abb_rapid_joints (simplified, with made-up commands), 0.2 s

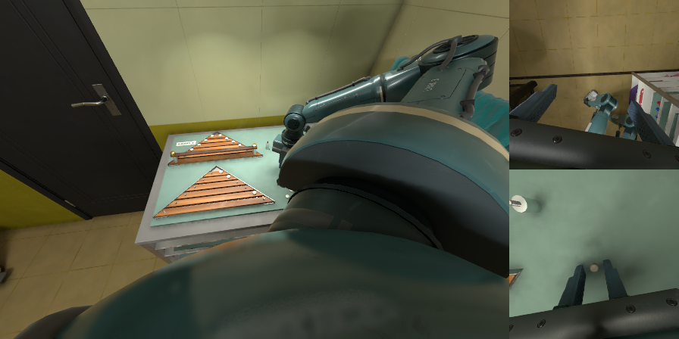R joints 44 104 -76 118 84 -58 -83, 262 -479 27, 0 0 -100, -98 -17 0, 29. L joints 98 97 -78 121 -81 107 -123, 302 435 238, 1 0 -100, 52 -85 0, 110. Torso joints 265. Base. Head -51 48. Camera 79 -61 503, 42 -52 -75, -78 -63 0
T_ROB_R: MoveAbsJ [44.4,104.0,-76.4,118.2,84.0,-57.8,-82.8], v10, fine, tool0;
T_ROB_R: g_MoveTo 28.7;
T_ROB_L: MoveAbsJ [97.8,96.6,-78.3,120.6,-81.0,106.7,-123.4], v10, fine, tool0;
T_ROB_L: g_MoveTo 110.0;
Set_torso [265.4];
Set_base [0.0,0.0,0.0];
Set_head [-51.1,48.3];

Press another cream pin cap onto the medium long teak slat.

T_ROB_R: MoveAbsJ [44.2,103.8,-76.7,117.9,83.7,-57.2,-82.8], v20, fine, tool0;
Set_base [0.1,-0.1,0.0];
